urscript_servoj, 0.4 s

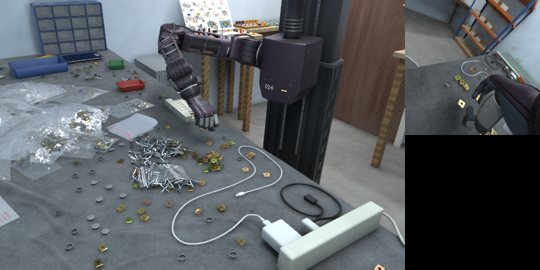R joints 108 43 -112 104 126 -48 -44, 455 -58 45, 0 -1 -100, 1 100 -1, 9, tips 14 24 91, 15 54 92, 5 37 62, -8 34 55, -18 33 50. Torso joints 443. Base. Camera 1184 550 512, -68 -58 -45, -65 76 1
servoj([1.8787, 0.7522, -1.9633, 1.8206, 2.1915, -0.8377, -0.7745])
rq_move(227)
set_thumb([0.014, 0.024, 0.091])
set_index([0.015, 0.054, 0.092])
set_middle([0.005, 0.037, 0.062])
set_ring([-0.008, 0.034, 0.055])
set_little([-0.018, 0.033, 0.050])
set_torso([0.443])
set_base([0.000, 0.000, 0.0000])

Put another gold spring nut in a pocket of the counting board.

servoj([1.8220, 0.6908, -1.9217, 1.7425, 2.2200, -0.8813, -0.8687])
set_little([-0.017, 0.033, 0.050])
